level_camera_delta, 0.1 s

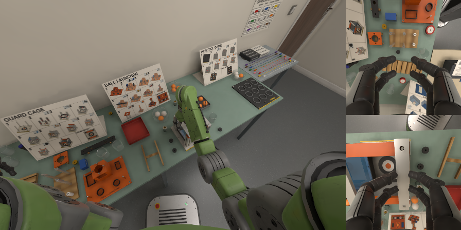R 61 676 413, 1 100 0, -86 0 -50, 19, tips 19 -18 145, 18 17 146, -18 18 145, -18 -18 146. L -627 555 86, 1 100 0, 52 0 -86, 30, tips 18 23 146, 18 -23 147, -18 -23 147, -18 23 146. Base. Camera 839, 0 81 58, 100 0 0

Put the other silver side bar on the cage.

R499502500500500501485t500523489i500468483m500469484r500533482 L500500500500500500501t500500500i500500500m500501500r500500500 B500500500
